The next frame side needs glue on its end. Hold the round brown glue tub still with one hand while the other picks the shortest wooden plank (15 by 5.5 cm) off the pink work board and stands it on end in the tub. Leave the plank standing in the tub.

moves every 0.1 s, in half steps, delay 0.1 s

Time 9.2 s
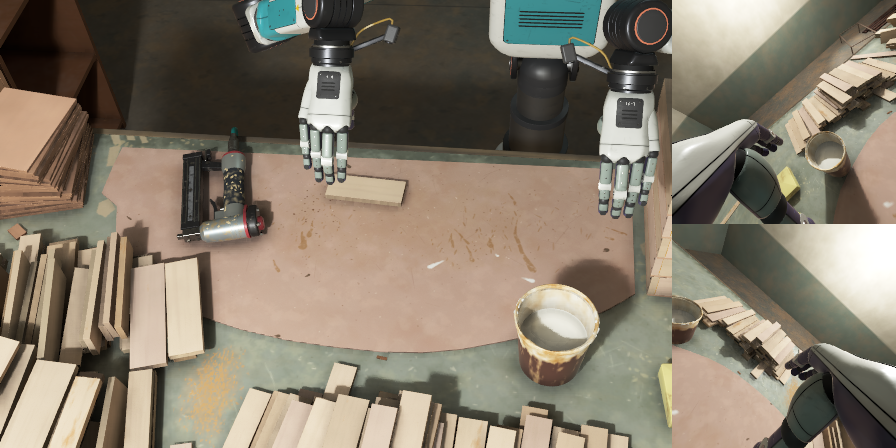C550 R478745491500600500483500402093t515490622i521603619m504605623r487605619l472601598e444744572 L572745467500600500517500598093t515510622i521397619m504395623r487394619l472398598e655725503

hold
Rm500499500
Ri498500500m500485501r500493502l500498501
Ri496500500m500461494r500464501l501481507
Ri495500500m501443477r501442485l504457503
Rm502450466r503440464l509440482
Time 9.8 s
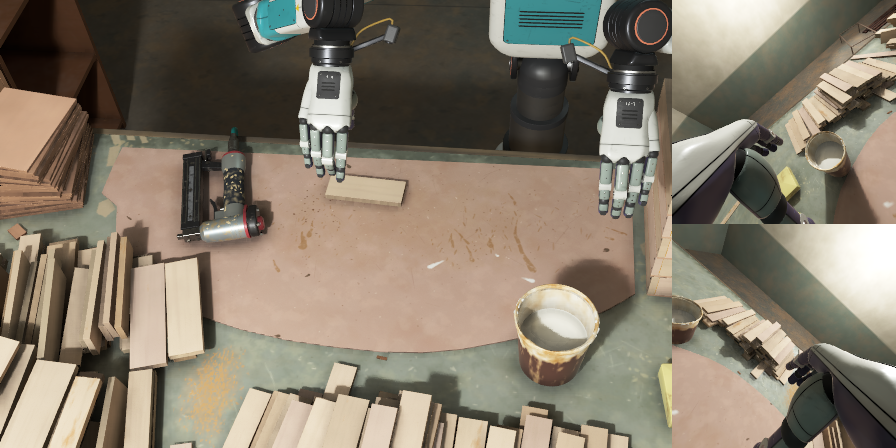C550 R478745491500600500483500402085t515490622i518603619m504576621r487582623l472589604e444744572 L572745467500600500517500599093t515510622i521397619m504395623r487394619l472398598e655725503

Rm502472471r504463462l509453467
Rr503485473
Rm501497494l502495488
Rm500499498r500499495l502499498
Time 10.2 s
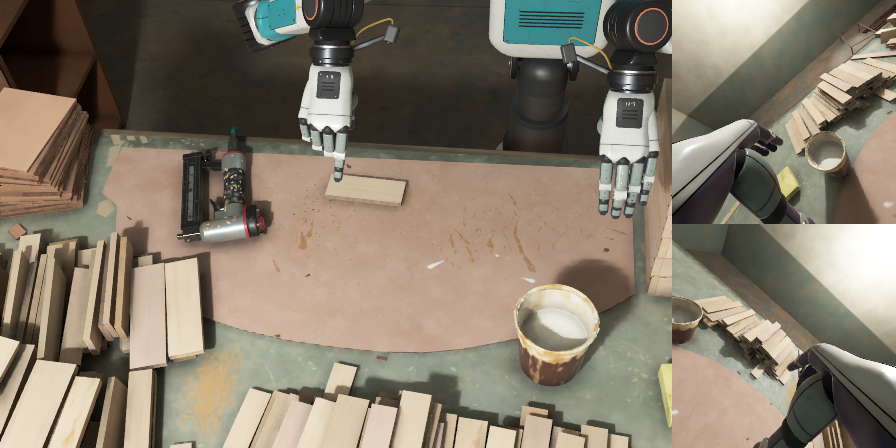C550 R478745491500600500483500402065t515490622i516603619m506537588r491532582l481534575e444744572 L573745467500600500517500599093t515510622i521397619m504395623r487394619l472398598e655725503

Rl501499498 L498500501
L491508500500498500500
Rr500500498 L478522498499492498500e480494493
Rl501500498 L465536499496488497500e469488490
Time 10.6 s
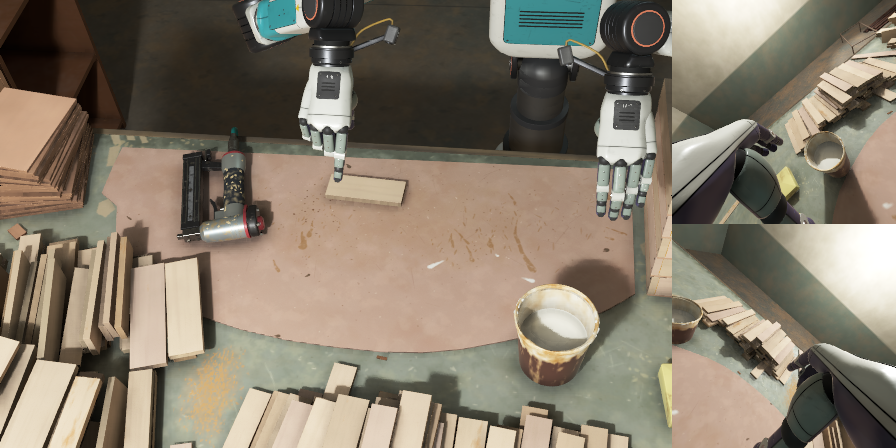C550 R478745491500600500483500402065t515490622i516603619m506537587r491531579l481532572e444744572 L571747467500600500516500599093t515510622i521397619m504395623r487394619l472398598e654725503

L455546497494486497500e458490487
R501498502 L448560497491482496500e446488484
L446566498488480495500e437484485
L449572499483480494500e431480488
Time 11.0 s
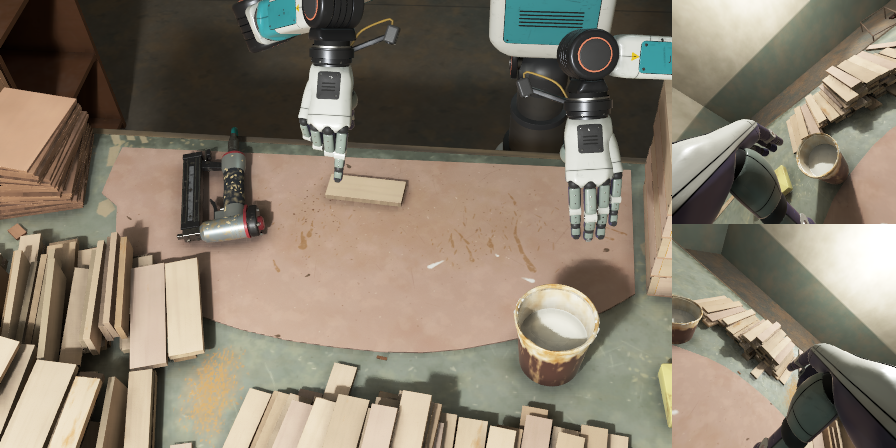C550 R478745491500600500483500402065t515490622i516603619m506537587r491532578l481532571e444744572 L561758466503600495503505600093t515510622i521397619m504395623r487394619l472398598e644722500

L456572495476482495500e429478491
L461570492473484497500e431478495
L469566490472486499500e428480499
L479556487470488500500e435480502
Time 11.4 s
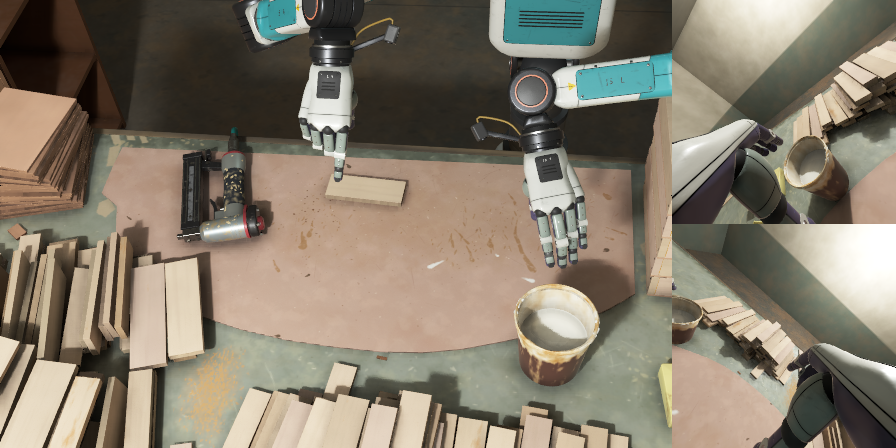C550 R478745491500600500483500402065t515490622i516603619m506537587r491532578l481532571e444744572 L551775464509597478490523597093t515510622i521397619m504395623r487394619l472398598e628718498

L486544487469492501500e437480505
L490532487471496502500e447482507
L495526487476500502500e456490506
L498516488482500501500e469490506
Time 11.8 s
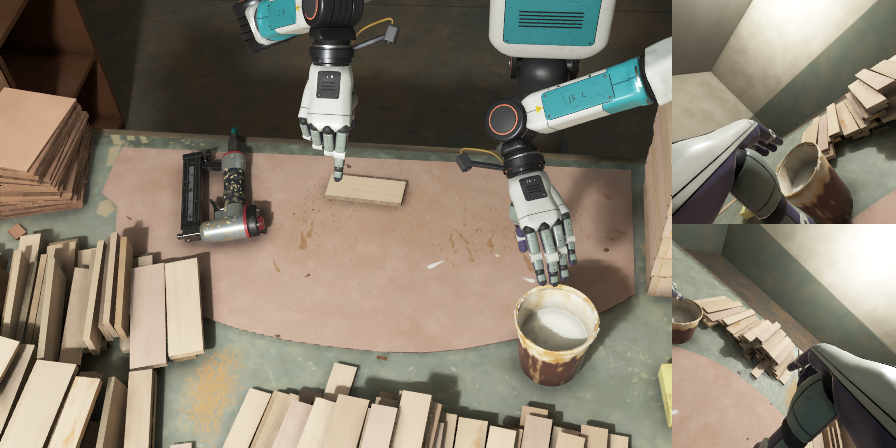C550 R478745491500600500483500402065t515490622i516603619m506537587r491532578l481532571e444744572 L548784459509590458485543589093t515510622i521397619m504395623r487394619l472398598e614714499

L501510493488500500500e480492504
L501504497494500501500e492496502
hold
hold
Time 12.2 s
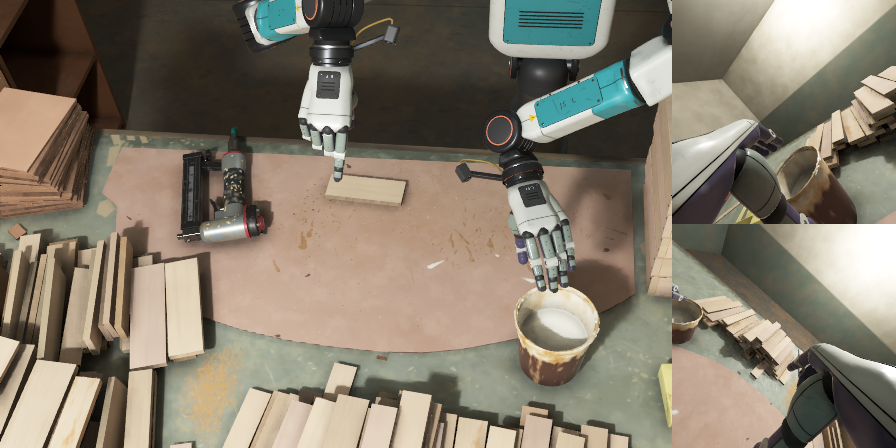C550 R478745491500600500483500402065t515490622i516603619m506537587r491532578l481532571e444744572 L548786458509586450485550585093t515510622i521397619m504395623r487394619l472398598e609712500

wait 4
L501498502
hold
hold
hold
R502502503498496501500t500503500i500497501 L502506499t500497500i500503501m500503500r500503500l500502501
R504506507497490502500t500507500i499494502 L501514497t500494500i500506502m500507500r500507500l500504502e503524494
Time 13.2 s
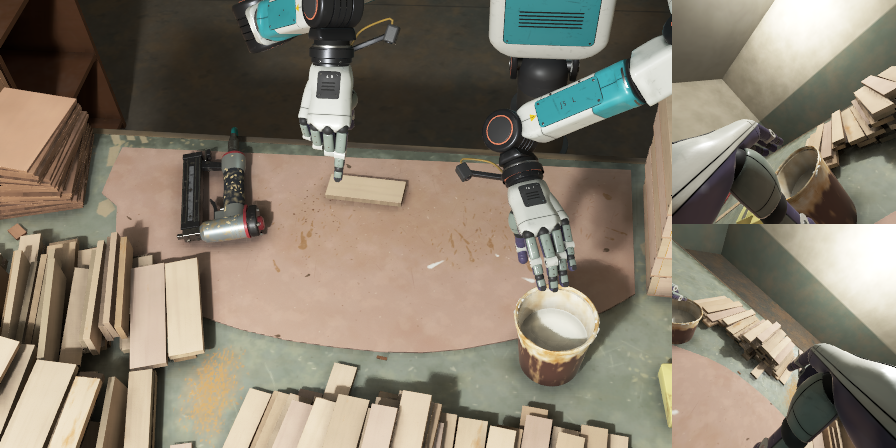C550 R478745491500600500483500402065t515490622i516603619m506537587r491532578l481532571e444744572 L548786458509587451485550585093t515510622i521397619m504395623r487394619l472398598e609712500

R504512511494482501500t500510500i499492502 L500526496t500491500i500508502m500509500r500509500l500506503e508544489
R506516515493476499500 L502536492t500490500i500509502m500510500r500510500l500506503
R506522519491470500500t500512501i500489502m500499498r500499498l501500499 L502538492t500489500i500509502m500511500r500510500e515558490
R506522519489466501500t500501500i500503499m500500499r500499500l501500500 L500534496t500489500i500507502m500511500r500511500l501505502e517562490
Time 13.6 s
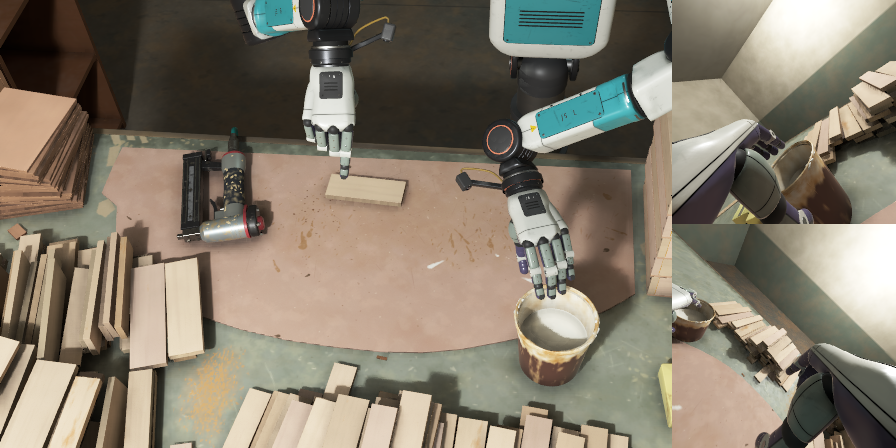C550 R479748493499600496495496400052t515499622i515595621m506537587r491532578l481532571e442745579 L548791456509587451485550585081t515501622i521405621m504405623r488404620l472405602e610719498

R509524520489466501500t500501500i500502500 L503532496t500490500i500508501m500511500r500511500l501506503e509546495
R507522521489466501500i500501500m500500501 L501524497t500492500i500509500m500511500r500511500l500506502e503532498
R507522521489466501500t500501499i500495501 L500518500t500494500i500510500m500511500r500511500l500507502
R509524520489466501500i500497501 L502512499t500495500i500511500m500505500r500505500l500508502
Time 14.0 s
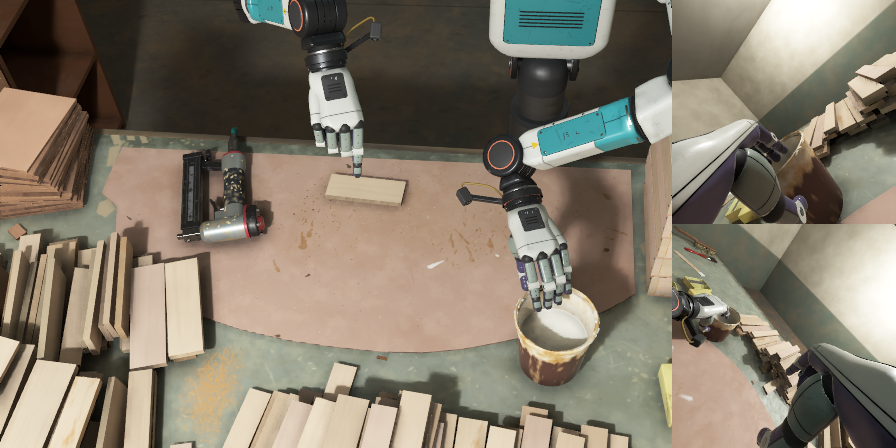C550 R480753497500599488522488403048t515503622i515595621m506536586r491531578l482532570e440742593 L548798455509587451485550585056t515488622i521416623m504419623r488418620l472411604e613730497

R509524520489468501500 L501506502t500495500i500505500m500505500r500505500
R507524521489468501500t500499500r500500499 L501502502t500494500i500505500l500505501
R507524521489466501500 Lt500503500i500502500m500501500r500503500l500506501
R506524519489466501500 Lt500492498i500509499m500504499l500506501
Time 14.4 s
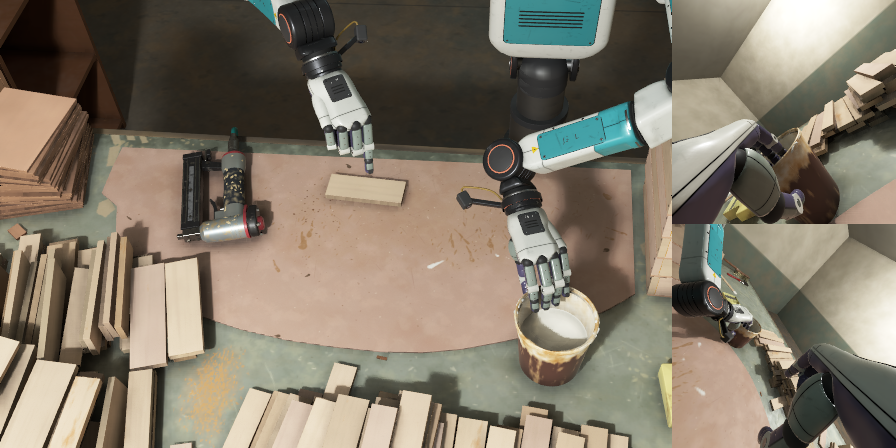C550 R482759502502598480546481413046t515504621i515592622m506536587r491531578l482532570e439733606 L548800455509587451485550585041t515481622i521425623m504426623r488426620l472420606e613732497

R506524519489466501500 Lt500502500i500501500m500501500
R506522519489466501500 Lt500498500
R504522520489466501500 Lt500499500i500498500
R506524519489466501500 Lt501482496i500509499m500505499
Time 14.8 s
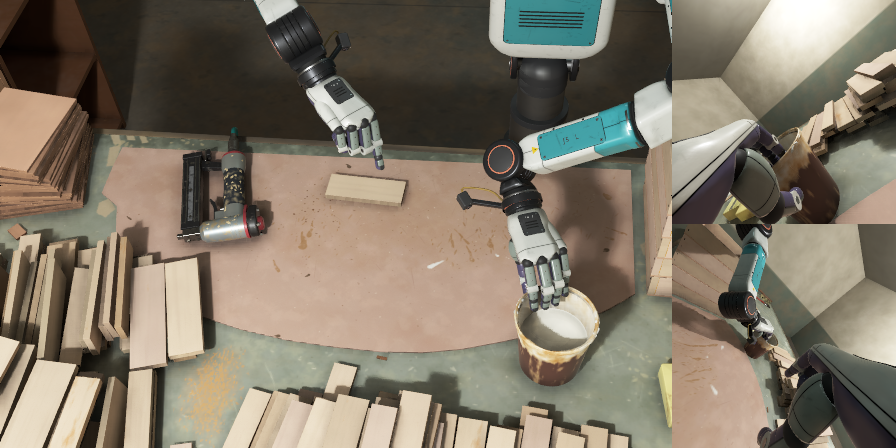C550 R484764506507596473567475430046t515503622i515592622m506536587r491531578l482532570e440726612 L549800455509587451485550585037t515480622i521429623m504428623r488427620l472425607e613732497

R506524519489466504500 Lt500499500i500499500m499500500
R506524519489466504500 Lt500502501i500497500m500499500l501501500
R506524519489466501500
R508524518489466501500
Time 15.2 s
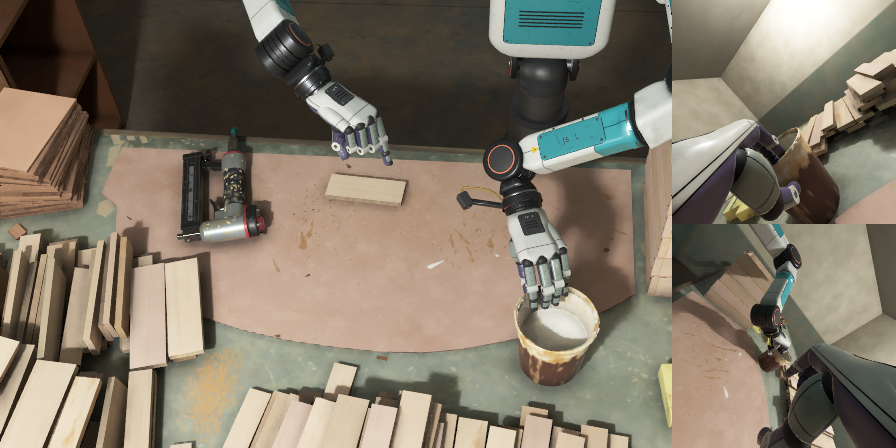C550 R485770510513594467583472452046t515503622i515592622m506536587r491531578l482532570e441726613 L549800455509587451485550585031t515475621i521430623m504429623r488427620l472426607e613732497

R508524518489466501500
R506524519490466503500
R506524519490466503500
R506524519490466503500
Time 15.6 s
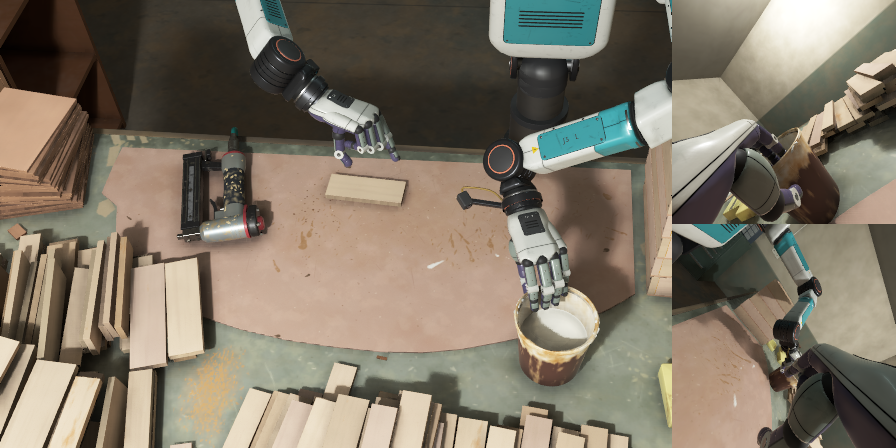C550 R487775514521591464593470478046t515503622i515592622m506536587r491531578l482532570e440728612 L549800455509587451485550585034t515477622i521428623m504428623r488427620l473426607e613732497

R506524519489466501500
R508524518489466501500
R506524519490466503500
R505524518490466503500
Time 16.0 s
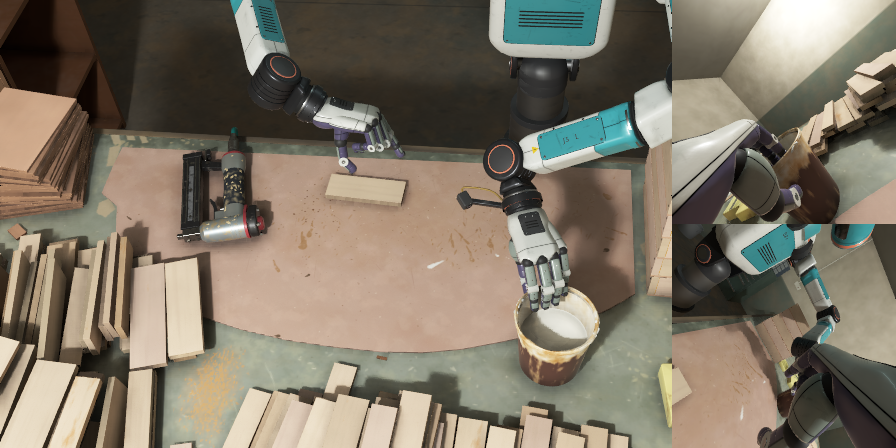C550 R489781518530588463595470506046t515503622i515592622m506536587r491531578l482532570e440732609 L549800455509587451485550585034t515477622i521428623m504428623r488427620l473426607e613732497

R507524517490466503500
R508524518490466503500
R506524519490466503500
R505524518489466501500
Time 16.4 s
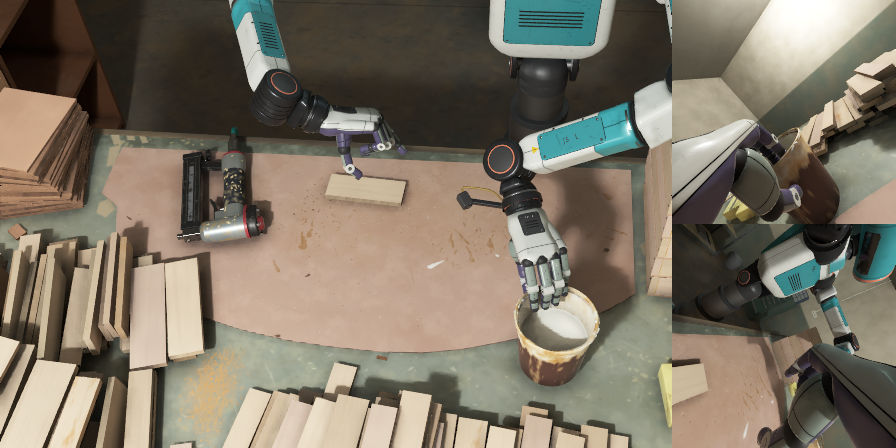C550 R491786522537586465591474533046t515503622i515592622m506536587r491531578l482532570e440737605 L549800455509587451485550585034t515477622i521428623m504428623r488427620l473426607e613732497

R507524517489468501500
R507524517490468503500
R505524518489466504500
R507524517489466504500
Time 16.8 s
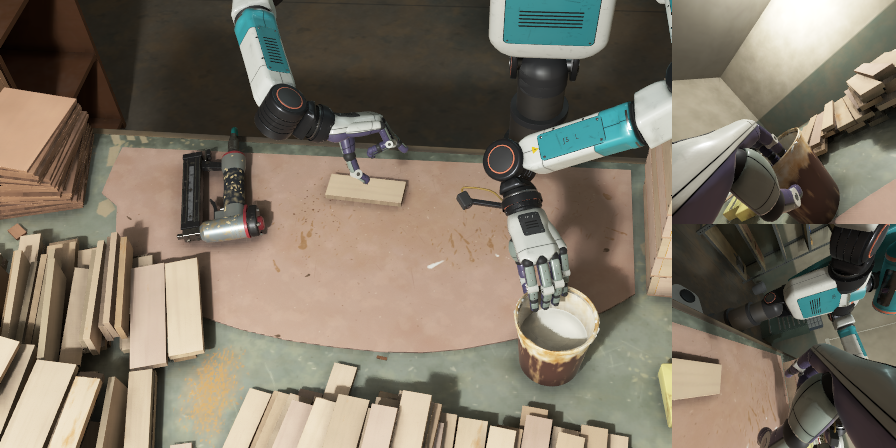C550 R492792526545584468579479557046t515503622i515592622m506536587r491531578l482532570e440742601 L549800455509587451485550585034t515477622i521428623m504428623r488427620l473426607e613732497

R508526518490466503500
R507528517490466503500
R507532517489466501500
R507538517489466501500
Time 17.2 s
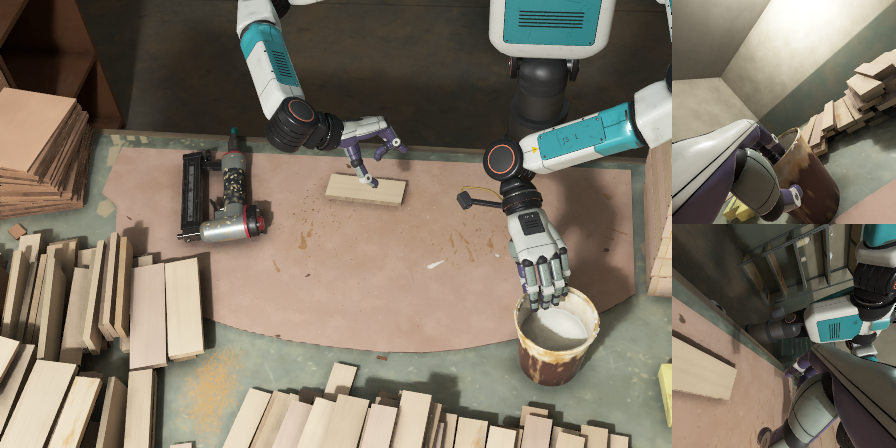C550 R494798530551582474561487578046t515503622i515592622m506536587r491531578l482532570e440748597 L549800455509587451485550585034t515477622i521428623m504428623r488427620l473426607e613732497

R508540518490468503500
R510540517490468503500
R507538517490470503500
R505532513492472502500
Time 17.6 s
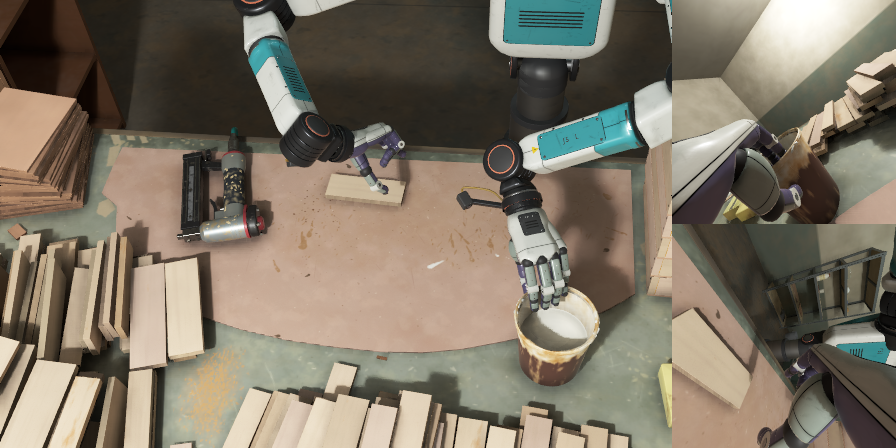C550 R496807534556581481539495592046t515503622i515592622m506536587r491531578l482532570e442753594 L549800455509587451485550585034t515477622i521428623m504428623r488427620l473426607e613732497

R505522509494480501500
R504514507497488502500e501502493
R502506503
hold
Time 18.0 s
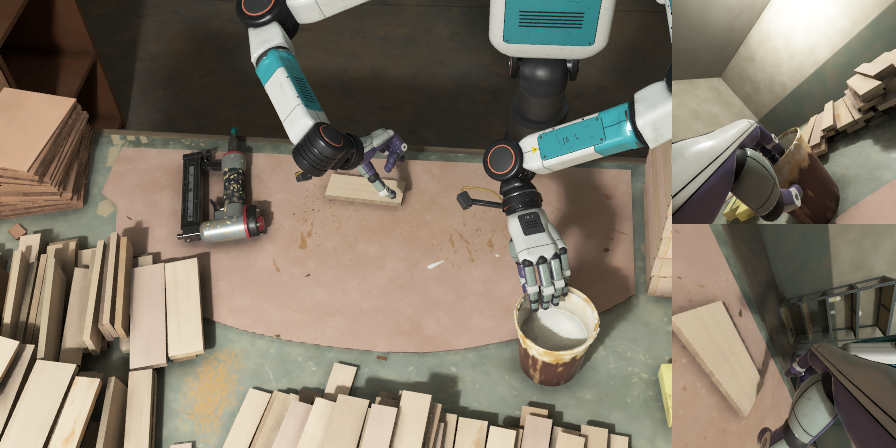C550 R497812536557581486524499597046t515503622i515592622m506536587r491531578l482532570e443756591 L549800455509587451485550585034t515477622i521428623m504428623r488427620l473426607e613732497

hold
hold
R500506500 Lt500496500i500501500m500503500r500504500l499506500
R498514501 Lt500495500i500503500m500505500r500506500l499508500
R497524499500498500500 Lt500495500r500506500l500508500
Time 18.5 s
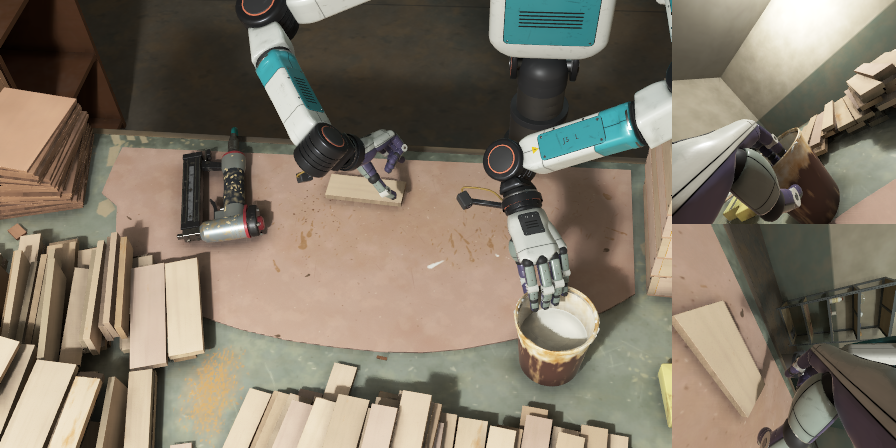C550 R497813536557581486524500597046t515503622i515592622m506536587r491531578l482532570e443756591 L549800455509587451485550585033t515476622i521428623m504429623r488428620l473428607e613732497

R497530499 Lt500495500i500503500m500505500r500506500l500506500
R499534498 Lt500496500i500503500m500505500r500506500l500499500
R497532499 Lt499496500i500503500m500505500r500506500
R497526499 Lt499496500i500503500m500505500r500506500
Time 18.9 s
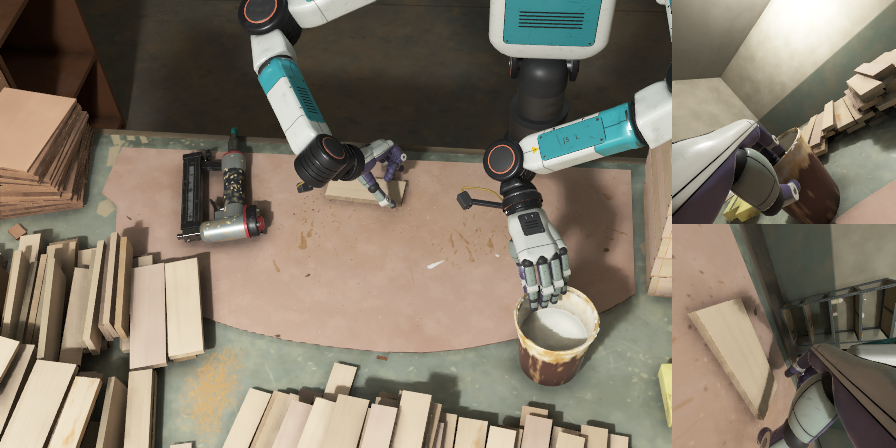C550 R496820536557581487523499597046t515503622i515592622m506536587r491531578l482532570e444759590 L549800455509587451485550585021t516470622i521432623m504435623r488436620l472434608e613732497

R500520500 Lt500496500i500503500m500505500r500506500
R500514500 Lt500496500i500503500m500505500r500506500
R500508500498500501500 Lt500496500i500503500m500505500r500506500
Lt500496500i500503500m500505500r500501499
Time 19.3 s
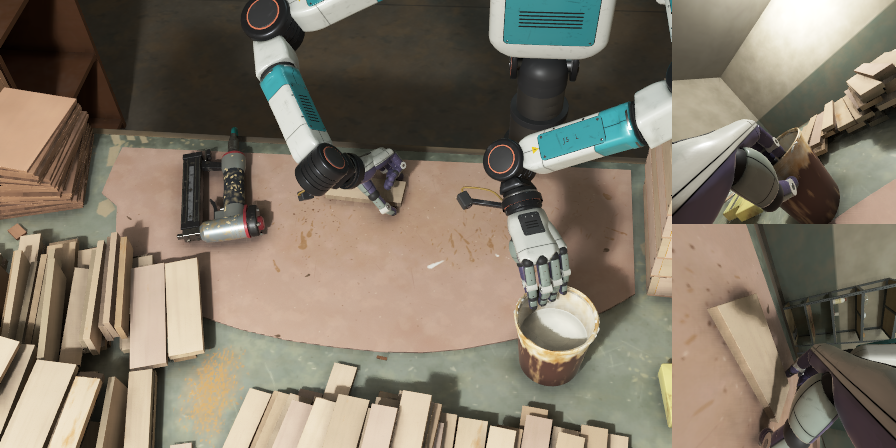C550 R496824536557581487523500597046t513503621i515592622m506536587r491531578l482532570e444761590 L549800455509587451485550585011t515465622i521436623m504442623r488443620l472433607e613732497

Lt500496500i500499500m500505500
Rt504499501 Lt500496500m500504500
Lt500498499i500503500m500501500r500501500
R503504501t504500501i500498500 Lt501494497i500507499m500502498r500501500
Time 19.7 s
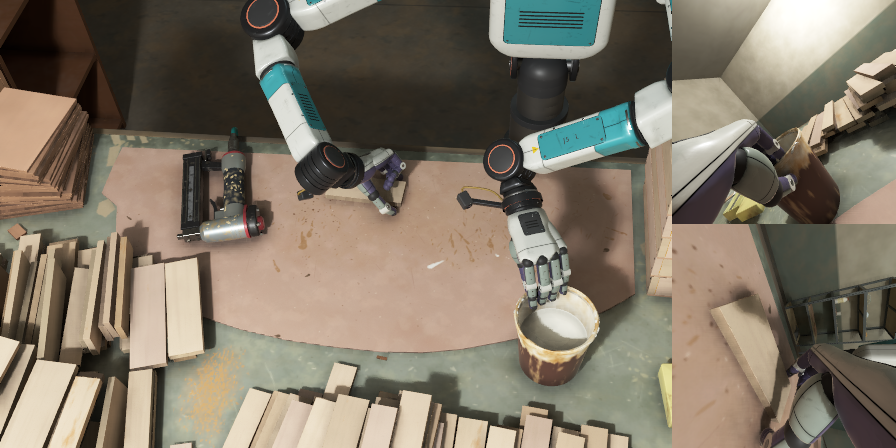C550 R495824536557581485523501597046t512503622i515592622m506536587r491531578l482532570e444761590 L549800455509587451485550585006t515461623i521435623m504446624r487444619l472433607e613732497

R503506501t503504501i500495501 Lt501490495i500509498m500503497r500502499l500501500
R503508501t503504500i500497500 Lt501489495r500503499
Ri500499500 Lm500504499
R503508501i501496501 Li499505499
Ri501495501
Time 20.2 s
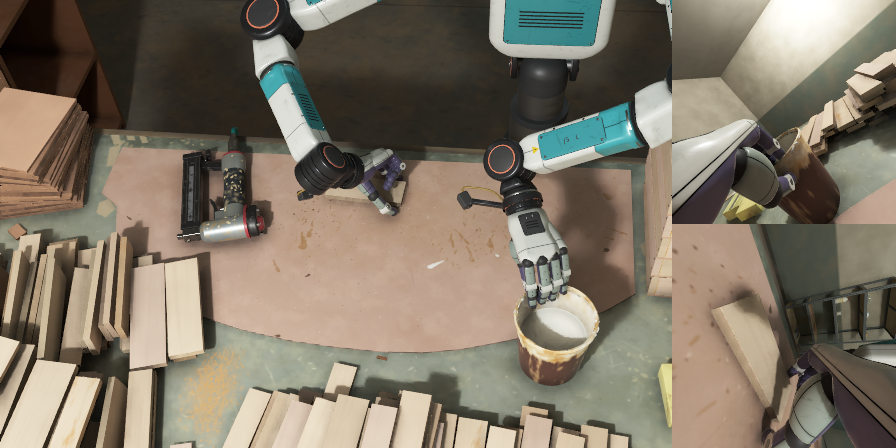C550 R495824535557581485523501597045t511504621i514591622m506536587r491531578l482532570e444761590 L549800455508587451485550585003t515460621i521439622m504447623r487444620l472433607e613732497

hold
Rt504504501
Ri501495501
Ri501495501
Rt504502501i501495501
Rt504500501
Ri501495501
Rt504500500
hold
Ri501495501
Ri501500500
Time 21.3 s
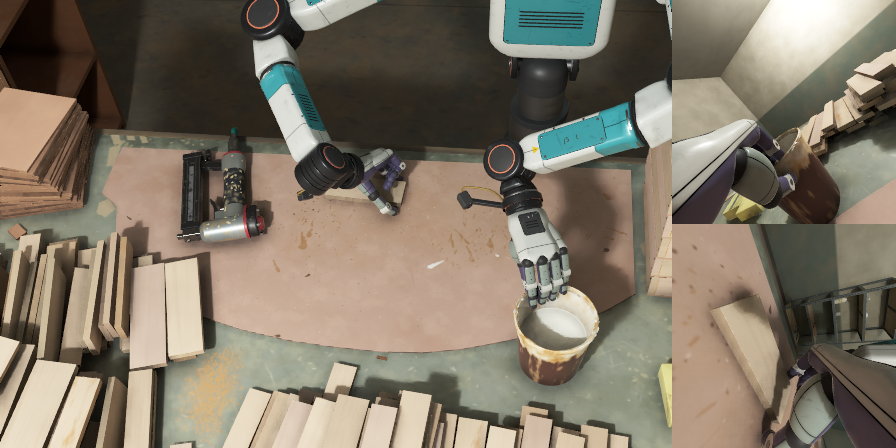C550 R495824536557581486523501597044t511503622i514588622m506536587r491531578l482532570e444761590 L549800455508587451485550585003t515461621i520438623m504447623r487445620l472433607e613732497

R503504501t505505501i502495501m500500499
R503500501t505510500i502490501m500499496r500499497l501500497
R503500501t505514500i502486501m500498496r500499496l502499496
Rt504513500i502487501m500498496r500499496 Lt500490497m501504498
R501502502t503510500i501489500m500498496r500499496l502500496
Rm500498496r500499496l501499496
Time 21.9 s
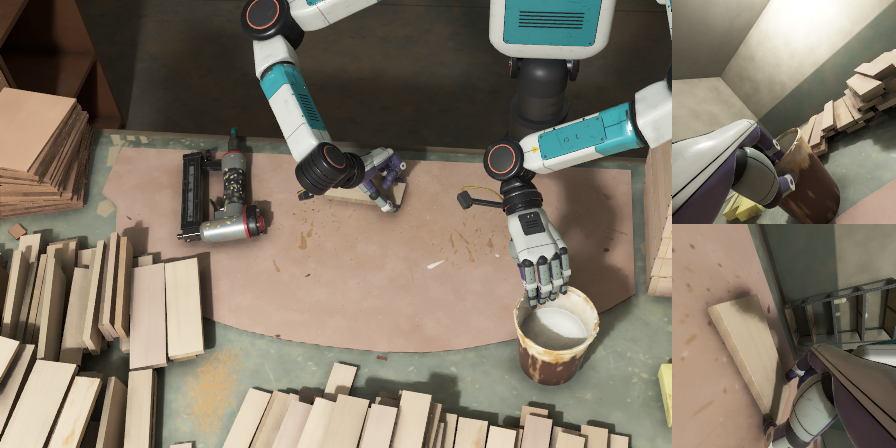C550 R496824536557581486523500597031t513512622i515580623m506534583r492530575l483531567e444761590 L549800455508587451485550585003t515461621i520439623m504447623r487445620l472433607e613732497

Rt503508499m500499496r500499496l501499496
Rt503511499i501490500m500499496r500499496l501499496
Rt503512498i501489499m500499496r500499496l501500496
Ri501488499m500499496r500499496
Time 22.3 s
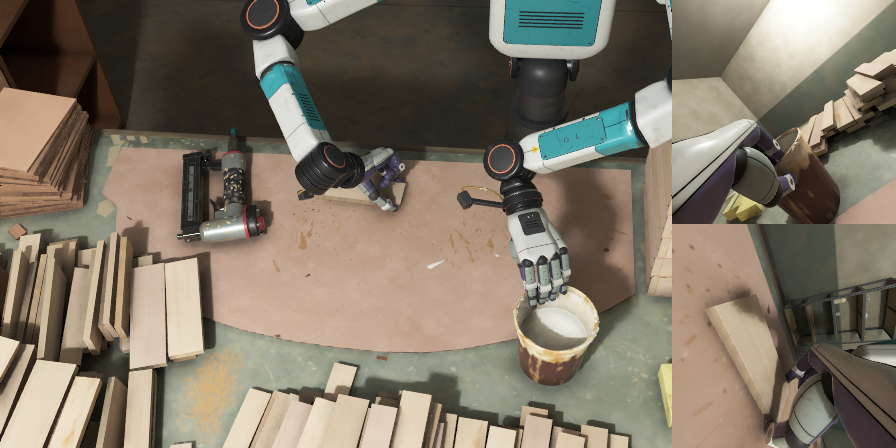C550 R496824536557581486523501597028t512513622i515579623m506532577r492529570l484530561e444761590 L549800455508587451485550585003t515461622i520439623m504447623r487445620l472433607e613732497

Rm500499496r500499496l500500498
hold
Rt503510499m500500497r500500497l500501499
R501496502
R501488502
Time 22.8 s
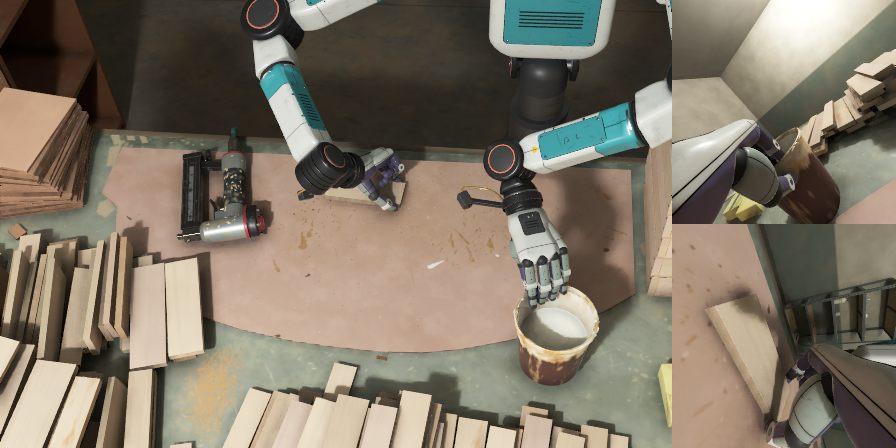C550 R496824536557581486523501597027t513513622i515579623m507531572r492528566l483531557e444761590 L549800455508587451485550585003t515461622i520439623m504447623r487445620l472433607e613732497

R500472500m500501499r500501498
R500458500
R501444502
R500430500t500511498r500501498
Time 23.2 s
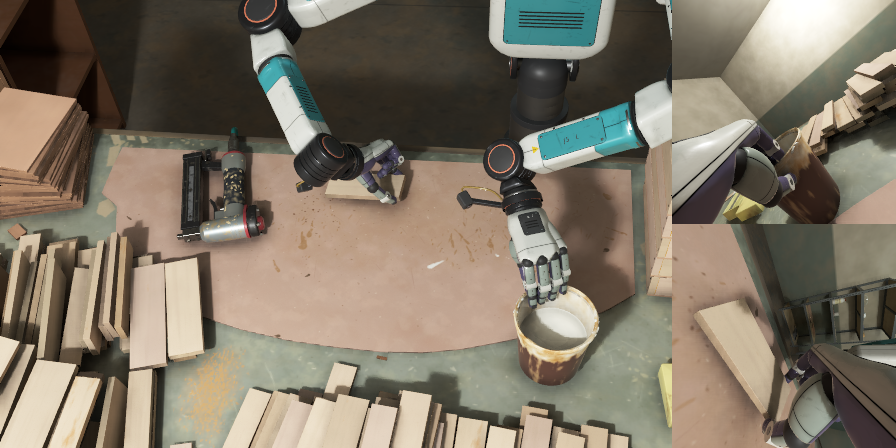C550 R496817536557581486523500597027t515513622i515578623m507532570r492528565l483531557e443759591 L549800455508587451485550585003t515461622i520439623m504447623r487445620l472433607e613732497

R500422500
R501416502
R502410499502500499500
R503408496502502499500t499510498i502488499e495472496
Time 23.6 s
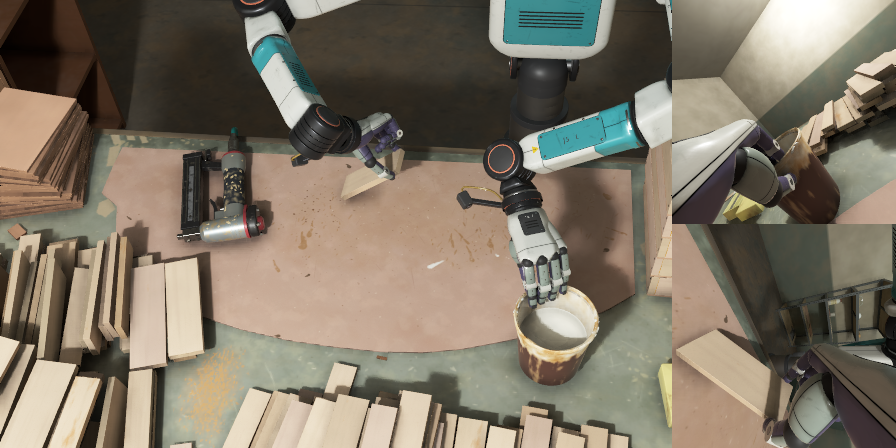C550 R496799536557581486523500597027t514514622i515578623m507532570r492529564l483531557e442753592 L549800455508587451485550585003t515461622i520439623m504447623r487445620l472433607e613732497

R509412491503508501500e497476490
R512414484505514502500e500488484
R517418477508520502500e503494476
R522422470511526503500e503494469
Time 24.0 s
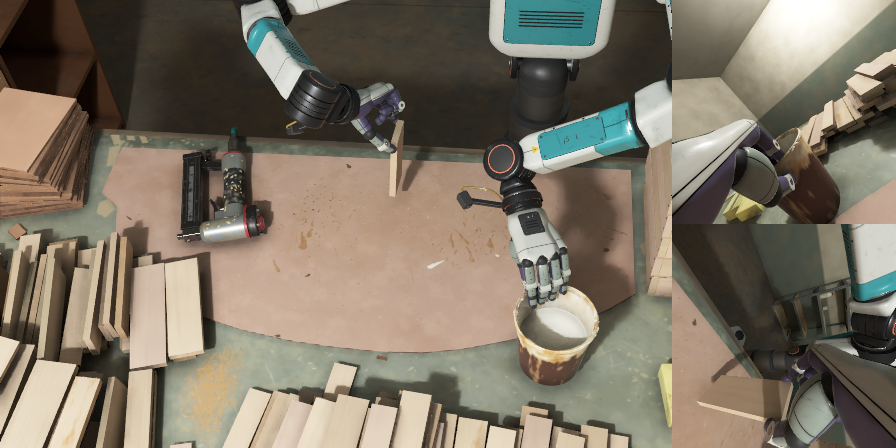C550 R497779533555582484531498595027t513514622i516578623m507532570r492529564l483531556e441748590 L549800455508587451485550585003t515461622i520439622m504447623r487445620l472433607e613732497

R524424466512528505500
R527426462512530505500
R529426461512534505500
R529430461513534507500
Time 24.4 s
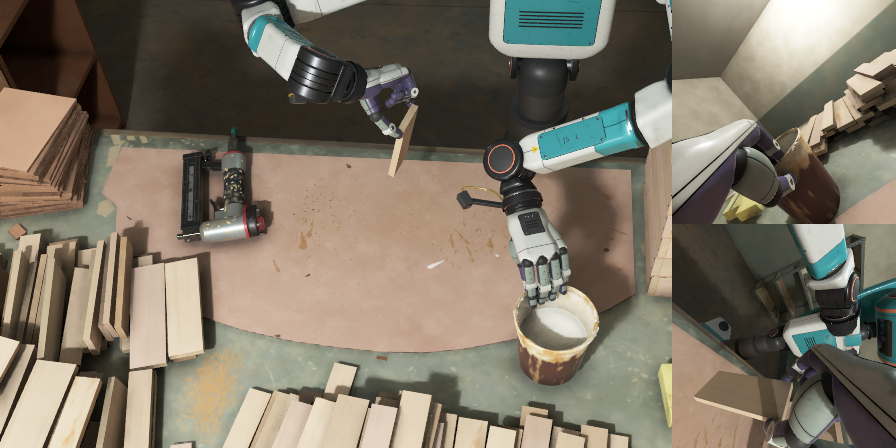C550 R503763525547586480552491585027t513514622i516579623m507532570r492529564l483531556e442747582 L549800455508587451485550585003t515461622i520439623m504447623r487445620l472433607e613732497

R530438456513532507500
R535450451512532505500
R540464444512534505500
R543476437510534506500e522488444
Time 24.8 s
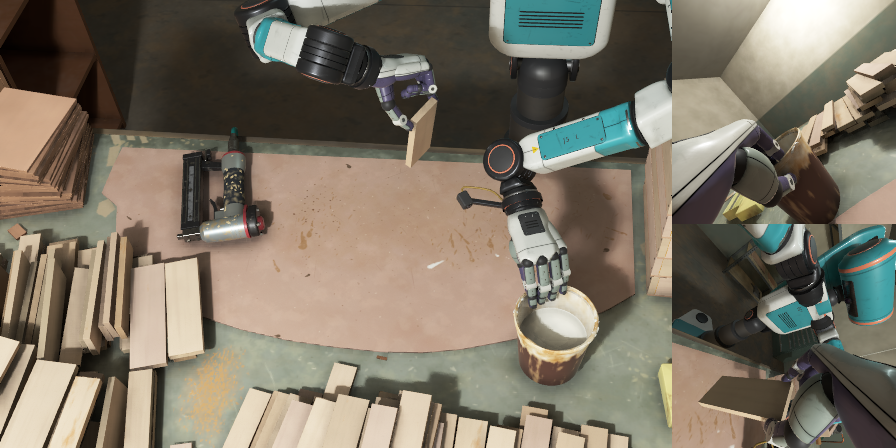C550 R510750514537590478572487568027t513514622i516579623m507532570r492529564l483531556e445745570 L549800455508587451485550585003t515461622i520439623m504447623r487445620l472433607e613732497

R546486431510532506500e525486443
R547492428512532505500
R549496427512534505500 Lt499490496i501505499m500505497r500501500
R549498427511534508500
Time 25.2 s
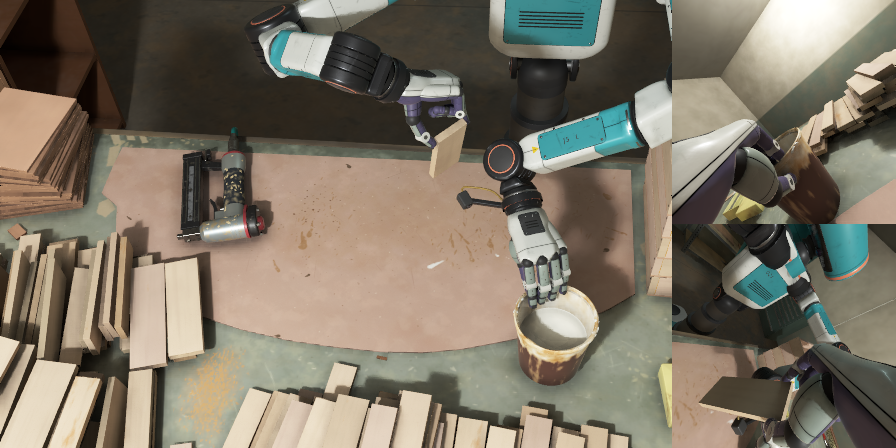C550 R520747498527594480587485546027t513514622i516579623m507532570r492529564l483531556e451743557 L549800455508587451485550585003t515461622i520439623m504447623r487445620l472433607e613732497

R549496427511532508500
R549496427510532506500
R548498425510534506500 Lm500504498r501502499
R548498425510534506500e543474453
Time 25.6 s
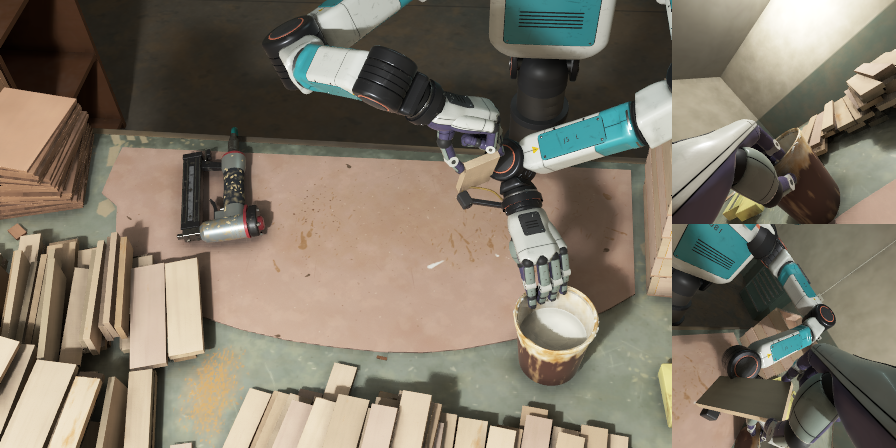C550 R530747482518597483597486522027t512514622i516579623m507532570r492529564l483531556e460740543 L549800455508587451484550585003t515461622i521439623m504447623r487445620l472433607e613732497

R549496427510532506500t503509499
R549496427510532506500
R550498424510534506500
R550498424510534506500t505511498i499488499
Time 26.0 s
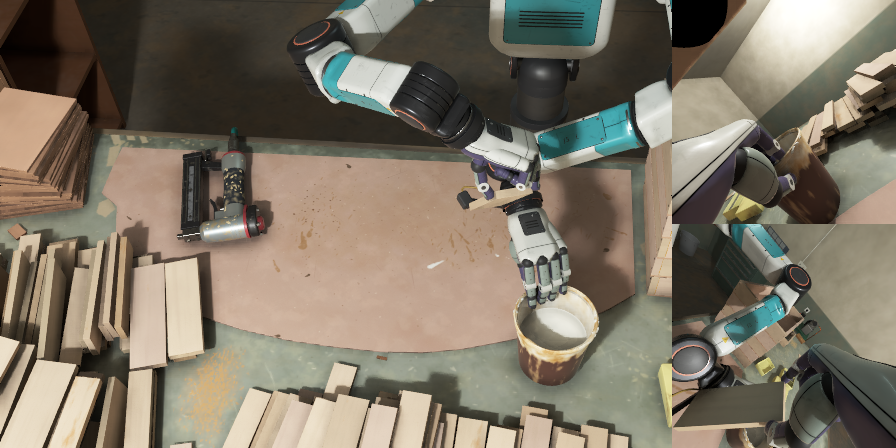C550 R540746465509599489599490496024t512515622i516576623m507532570r492529564l483531556e472734532 L549800455508587451485550585003t515461622i521439623m504447623r488445620l472433607e613732497

R546498426510532506500t503509498i500492499 L501500502499500498500
R544498430510532506500t501506499
R533500445507526505500t500494502i499506501m500504517r499502514l499501514
R517500472502512503500t499495502i498504501
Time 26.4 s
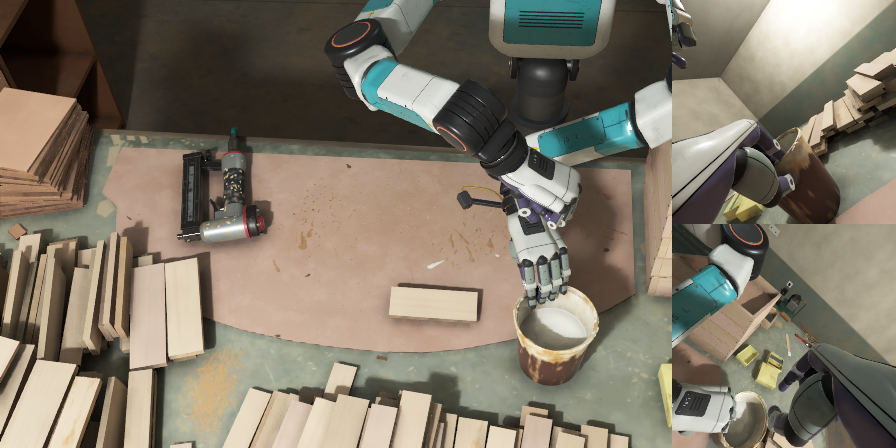C550 R551745450503600497596496471007t516527620i516564622m507532571r492529565l483531557e487728522 L549800455509587451485550585003t515461622i521439623m504447623r488445620l472433607e613732497

Rt500499502i499503501
Rt500505500i500498500
Rt500507500i501496500
Rt500506500i501495500
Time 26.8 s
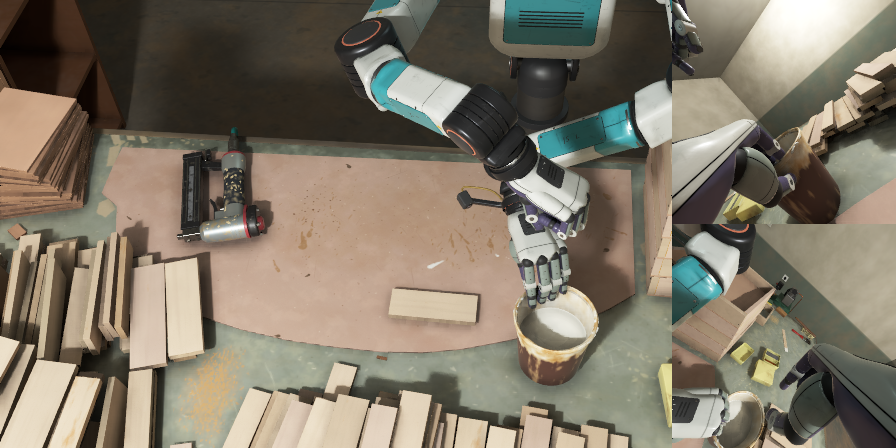C550 R551746448502600497595497468012t515525622i515568623m507536587r491531578l482532570e491726521 L549800455509587451485550585003t515461622i521439623m504447623r488445620l472433607e613732497

Rt500505500i500496500 L500498500500500500500
Rt500504500i500496499
Rt499504500i500495499 Lt500489496r500501500
Rt499504500i500498500
